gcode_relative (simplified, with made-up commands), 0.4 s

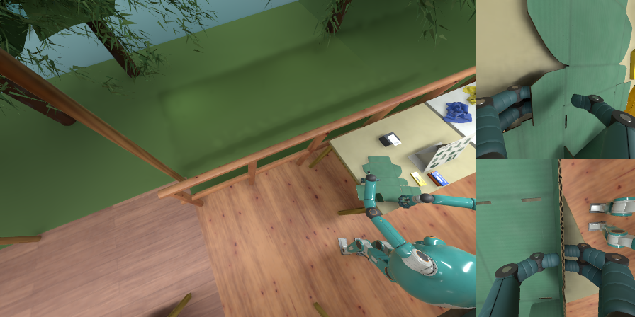R 469 -44 45, 2 0 -100, -100 1 -2, 0, tips 0 -2 127, 12 14 130, -12 14 130. L 663 146 27, 14 -55 -82, -8 -84 54, 42, tips 0 30 130, 12 -29 131, -12 -28 130. Base. Camera 213 1305 1616, 38 8 -92, 5 -100 -7

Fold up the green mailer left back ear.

T1 G91 G1 X-3.3 Y0.2 Z2.5 A0.0 B0.0 C0.0 S24.0
T1 M100 (thumb) 0.0 -20.1 2.9
T1 M100 (index) 0.0 13.1 1.1
T1 M100 (middle) 0.0 13.1 1.1
T2 G91 G1 X0.0 Y0.0 Z0.0 A0.0 B0.0 C0.0 S41.0
